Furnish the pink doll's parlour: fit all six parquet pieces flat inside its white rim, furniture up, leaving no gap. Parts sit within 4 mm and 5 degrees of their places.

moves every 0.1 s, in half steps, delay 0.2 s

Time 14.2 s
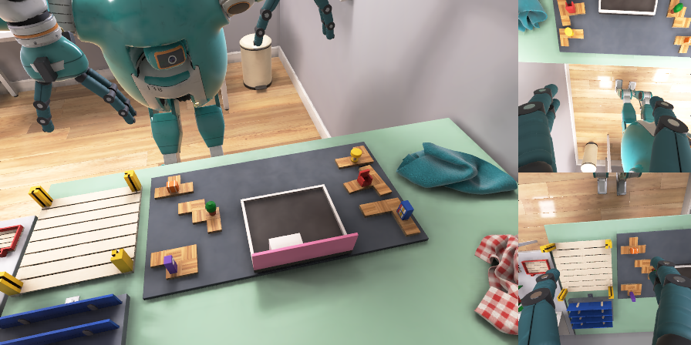C548 R420579360500600500598500518126t500425646i512574647m488574647e349533382 L518562403500600499402500482126t500575645i512426647m488426647e555528463

hold
B505500497
B518500488
B534500478
B545500471
B548500469
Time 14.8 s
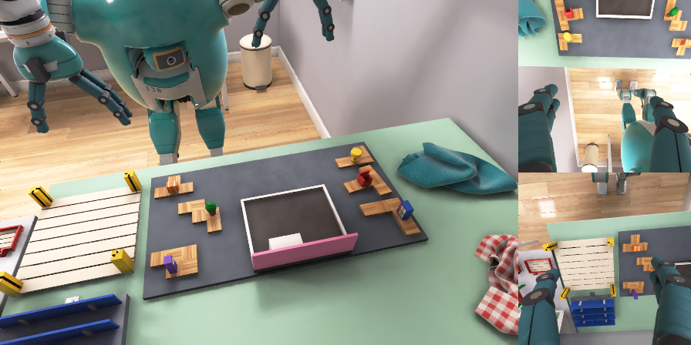C548 R417579354500600499599500515126t500425646i512574647m488574647e347533378 L516562394500600498401500486126t500575645i512426647m488426647e556528452

B541500473
B527500482
B511500493
hold
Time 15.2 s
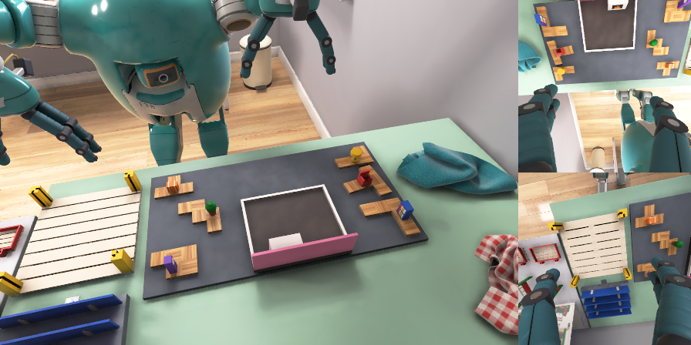C548 R409580335500600500600500507126t500425646i512574647m488574647e342533367 L512563367500600500400500494126t500575645i512426647m488426647e555528424

hold
hold
hold
hold
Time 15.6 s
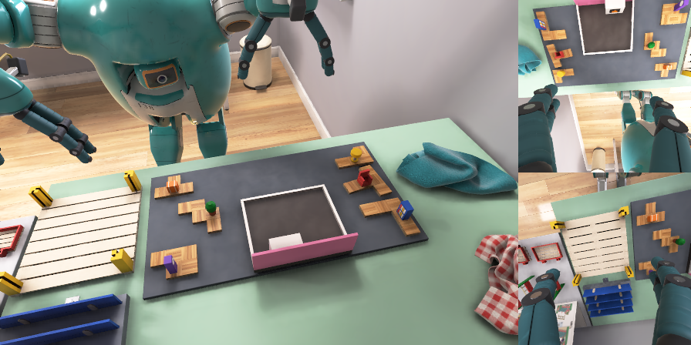C548 R409579336500600500600500507126t500425646i512574647m488574647e341533367 L512562368500600499400500494126t500575645i512426647m488426647e555528424

hold
R500500500 L502502501t500499500i500501500m500501500
R492500493 L509512496t500491500i500509500m500509500
R482500487 L520526493502502501500t500488500i500512500m500512500
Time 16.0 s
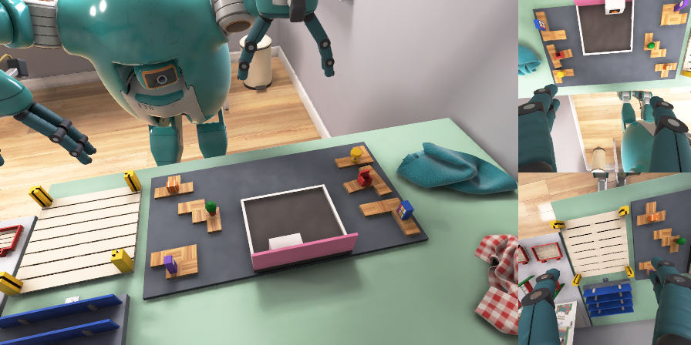C548 R409579336500600500600500507126t500425646i512574647m488574647e342533366 L512562368500600499400500494126t500575645i512426647m488426647e555529424

R479500484 L541548489505504503500t500489500i500511500m500511500
R481500485 L558568483505504503500t500492500i500511500m500511500
R489500491 L572584479507504504500t500493500i500511500m500511500
L576592476507504504500t500494500i500511500m500511500
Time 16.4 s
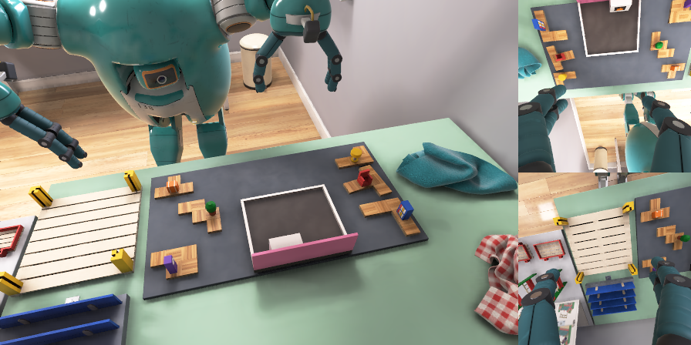C548 R405579333500600500600500507126t500425646i512574647m488574647e339533367 L520572365499600502400499496104t500561646i512440647m488440647e558533426

L577594477506506501500t500494500i500511500m500511500
L577592477506506501500t500494500i500511500m500511500
L578594476506504501500t500493500i500511500m500511500
L578594476506504501500t500492500i500511500m500511500
